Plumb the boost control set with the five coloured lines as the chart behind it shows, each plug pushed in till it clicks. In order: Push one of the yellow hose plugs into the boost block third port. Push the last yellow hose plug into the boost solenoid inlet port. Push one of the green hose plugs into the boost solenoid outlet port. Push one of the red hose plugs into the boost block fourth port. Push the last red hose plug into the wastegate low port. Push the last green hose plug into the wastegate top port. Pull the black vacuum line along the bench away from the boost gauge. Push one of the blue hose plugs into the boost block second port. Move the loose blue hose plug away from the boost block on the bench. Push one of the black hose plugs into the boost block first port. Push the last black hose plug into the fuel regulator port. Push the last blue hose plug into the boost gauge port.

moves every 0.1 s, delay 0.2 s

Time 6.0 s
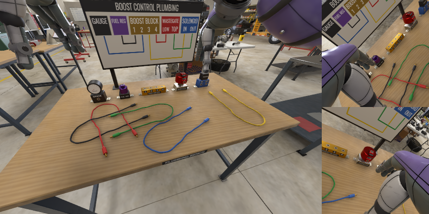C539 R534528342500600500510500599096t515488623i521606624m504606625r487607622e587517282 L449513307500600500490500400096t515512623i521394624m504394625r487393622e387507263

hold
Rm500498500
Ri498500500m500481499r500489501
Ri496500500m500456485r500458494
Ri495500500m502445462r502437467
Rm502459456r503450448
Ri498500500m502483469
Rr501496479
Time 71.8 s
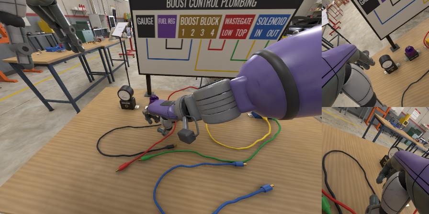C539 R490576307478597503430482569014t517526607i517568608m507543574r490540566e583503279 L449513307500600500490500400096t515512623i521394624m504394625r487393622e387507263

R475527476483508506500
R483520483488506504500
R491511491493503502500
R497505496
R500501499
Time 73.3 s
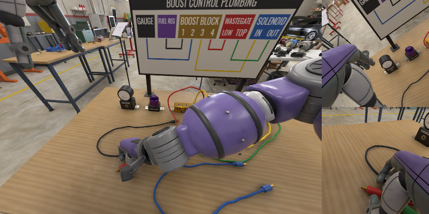C539 R470595288467591477443500582014t517526607i517568608m507543574r490540566e570526291 L449513307500600500490500400096t515512623i521394624m504394625r487393622e387507263

hold
hold
R500501500
hold
Rt500504500i501495500
hold
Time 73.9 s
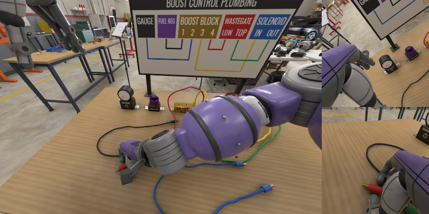C539 R469596288467591477443500582014t517526607i517568608m507543574r490540566e570527291 L449513307500600500490500400096t515512623i521394624m504394625r487393622e387507263

Rt500504500i501495500
Ri500495500
Rt499502500i500495500
Rt499502500i500495500
Rt500503500i501495500
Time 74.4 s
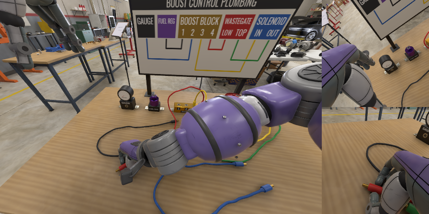C539 R469596288467591477443500582006t518531606i518560608m507543574r490540566e570527291 L449513307500600500490500400096t515512623i521394624m504394625r487393622e387507263

Rt500504500i501495500
Rt500504498i501495497r500500499
Rt501513493i502488492m500500497r500500497
Rt502521487i504481485
Rt502516491i503485490m500500497r500500497
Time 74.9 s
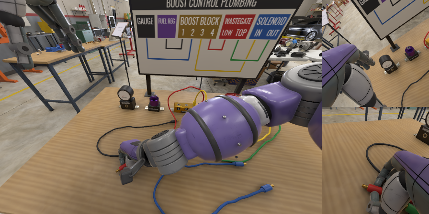C539 R469597288467591477443500582002t518533606i519557608m507544573r490540565e570527291 L449513307500600500490500400096t515512623i521394624m504394625r487393622e387507263

Rt502514494i501487493m500500497r500500497
Rt502510496i502489495m500500497
Rm500500497r500500497
Rt501511495m500500497r500501497
Rt501513493i498487492m500500497
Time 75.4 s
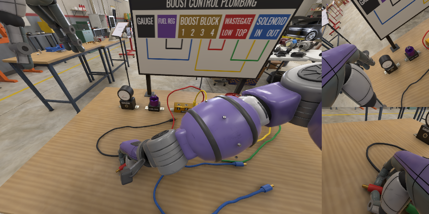C539 R469596288467591477443500582001t518534606i523556608m507544568r490540560e570527291 L449513307500600500490500400096t515512623i521394624m504394625r487393622e387507263

Rt502515491i498486491m500500497r500501497
Rt503518489i499484489m500500497r500501498
Rt503520488i501481487m500501498
Rt503517490i504483489m500501498r500501499
Rt502513493i503486492m500501498r500501498
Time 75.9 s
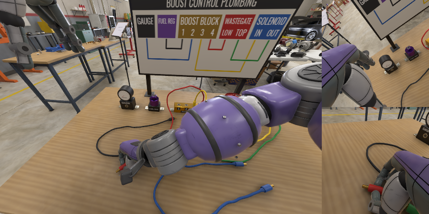C539 R469596288467591477443500582001t517534606i519556608m507544564r490542557e570527291 L449513307500600500490500400096t515512623i521394624m504394625r487393622e387507263

hold
R500498500t502516490i504483489r500501500
R500493500t502519489i504481487
R501488500500496501500t502518490i504482488
R503484500500490503500t501513493i503486492r500500499
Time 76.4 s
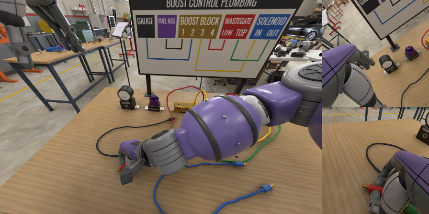C539 R469595288467591477443500582001t517534606i519556608m507545562r490543555e570526291 L449513307500600500490500400096t515512623i521394624m504394625r487393622e387507263

R506482500501484505500t501510494i502488493e511471491
R509483500501478506500t501512494i502487493e508461489
R511483499502473507500r500500501e495446486
R512481501503472508500t502514492i500486491m500500501
R513481501504472507500t503517490i499485490e468440482
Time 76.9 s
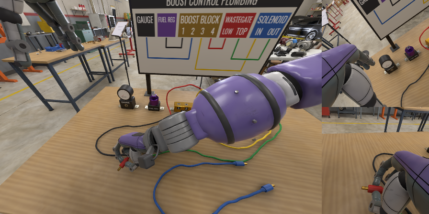C539 R473586287468589468420492559001t515534607i522556608m507545562r490543555e573508286 L449512307500600500490500400096t515512623i521394624m504394625r487393622e387506263

R515477501505472506500t505519488i501483488e476458484
R517478498505471505500t505521486i504480485e491479490
R518478497505471504500t505523485i504478483e502493495
R519477498505471503500e508499497
R519477498506472502500e512505499
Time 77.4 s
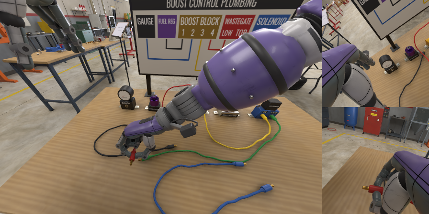C539 R481575286476589462403478509001t514535606i519556608m507545563r490544556e565490279 L449513307500600500490500400096t515512623i521394624m504394625r487393622e387507263

R521478498506472502500e514509501
R523481499506472501500e514512503
R527484500506472500500e513516505
R529488500507472500500e512518506
R531491500506472499500e512519506
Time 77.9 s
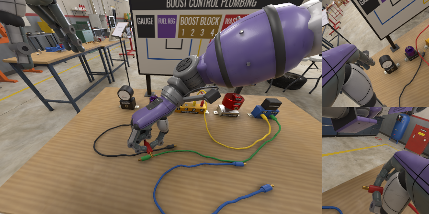C539 R495564286493593465413477457001t514535606i519556608m507545563r490544556e572494280 L449513307500600500490500400096t515512623i521394624m504394625r487393622e387507263

R534491500506471497500e508513504
R534491500506472496500
R534491499506472496500
R535491499505471496500
R535492500505471495500
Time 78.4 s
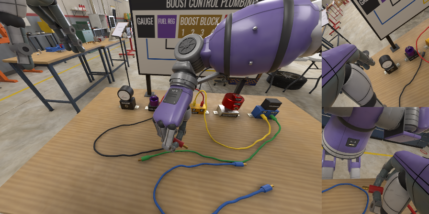C539 R514559286513597477445488417001t514535606i519556608m507545563r490544556e576498280 L449513307500600500490500400096t515512623i521394624m504394625r487393622e387507263

R535494501504471494500
R537497503503471493500
R537500505503472493500
R537503507502471493500e502497497
R538506508501471493500e504496495
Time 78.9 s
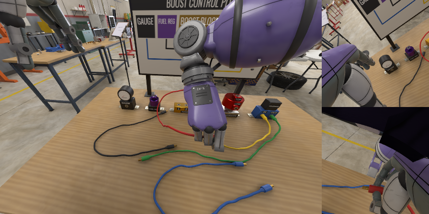C539 R534556288530595496494497400001t514535606i519556608m507545563r490544556e577496278 L449513307500600500490500400096t515512623i521394624m504394625r487393622e387507263

R539508510501471494500e508497494
R540508510501470496500e517500491
R541508510501470498500e523504489
R541508511500471500500e529507485
R540509512500471501500e532509482
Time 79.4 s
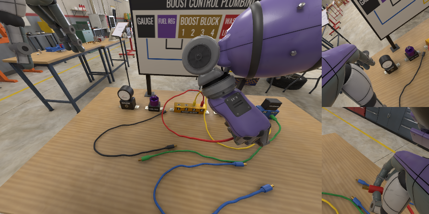C539 R556559293535592516546497411001t514535606i519556608m507545563r490544556e584495274 L449513307500600500490500400096t515512623i521394624m504394625r487393622e387507263

R537512516500471501500e532511481
R533515520501471501500e529513482
R528518525501470501500e525515484
R523522530501470501500e523520487
R518524534500471501500
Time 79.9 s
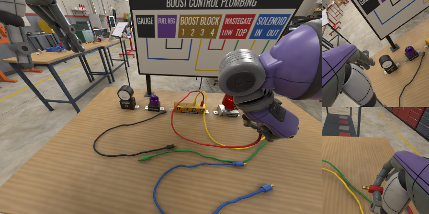C539 R575566304521593531584498446001t514535606i519556608m507545563r490544556e600501265 L449513307500600500490500400096t515512623i521394624m504394625r487393622e387507263

R516525537500473502500
R512523537501478502500
R509520538501485501500
R506513534501492501500t504522485i505478482
R503509529501496501500
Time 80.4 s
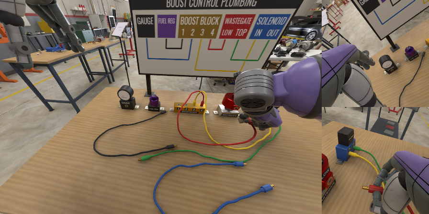C539 R582577323506593535599499485001t514535606i519556608m507545563r490544556e606510262 L449513307500600500490500400096t515512623i521394624m504394625r487393622e387507263

R501505520
R499502512
R499500506
R500500502501499500500t503518489i504481486m500500499r500500499
Rt501514492i503484489m500501498
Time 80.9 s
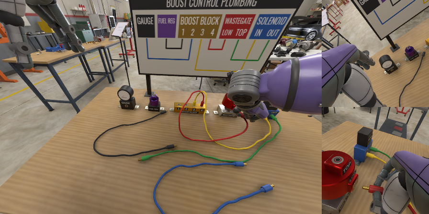C539 R584579332504593536599500488001t514535606i519556608m507545563r490544556e604511266 L449513307500600500490500400096t515512623i521394624m504394625r487393622e387507263

R500501500t501509494i503488492
Ri502488492m500501500
Rt502509495m500500501
hold
R499500499
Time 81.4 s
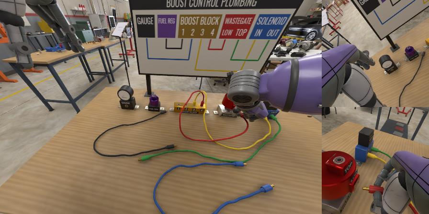C539 R584579332504593537599500489002t513535606i519556608m507546562r490543555e604512266 L449513307500600500490500400096t515512623i521394624m504394625r487393622e387507263

hold
hold
hold
hold
hold
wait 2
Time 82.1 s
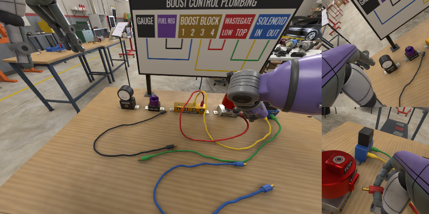C539 R583579332504593537599500489002t513534606i519556608m507546562r490543555e604512266 L449513307500600500490500400096t515512623i521394624m504394625r487393622e387507263

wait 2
R500500501500503500500
R500499503500505500500
R500499503501506500500e493496506
R501499503501506500500
R501499503500507500500
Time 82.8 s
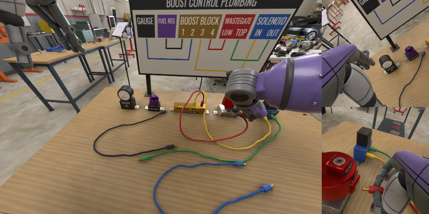C539 R583579333506593537599500483002t513534606i519556608m507546562r490543555e602511268 L449513307500600500490500400096t515512623i521394624m504394625r487393622e387507263

R500499503500506500500
hold
hold
hold
R501500501500501500500
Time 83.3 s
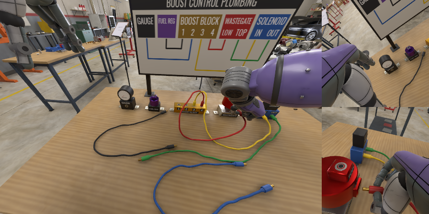C539 R584579334509593537597500475002t513534606i519556608m507546562r490543555e600511270 L449513307500600500490500400096t515512623i521394624m504394625r487393622e387507263

R501499502
R501499503500501500500
R501500504
hold
R500500502
R500500502
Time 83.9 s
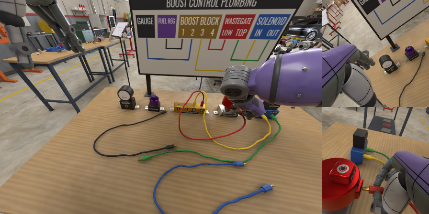C539 R584579335510593537596500474002t513534606i519556608m507546562r490543555e599511271 L449513307500600500490500400096t515512623i521394624m504394625r487393622e387507263

hold
hold
R500500501t503512493i502486492m500499501r500500501
Rt503515491i502484489
Rt504517489i503482487
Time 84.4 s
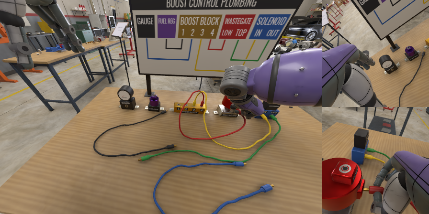C539 R584579336510593537596500474002t513534606i519556608m507546562r490544555e599511271 L449513307500600500490500400096t515512623i521394624m504394625r487393622e387507263

Rt504519488i503480486
Rt505521486i504479484
Rt505522485i504478482
Rt505520487i504479484
R499500500500501500500t505516490i504482487m500501499r500500499
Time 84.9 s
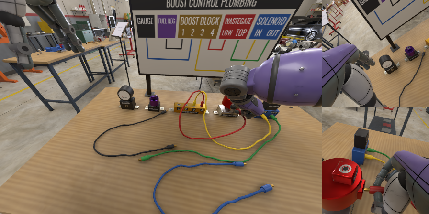C539 R584579336510592537596500474001t512535606i519556608m507545563r490544556e599511271 L449513307500600500490500400096t515512623i521394624m504394625r487393622e387507263

R498500500500502500500t504511494i503486491m500501498
R498500500500502500500t503509495i502488493
R498500501499502500500i503487492m500499500
R498500501499502500500
R498500503t503512493i502486491r500500501
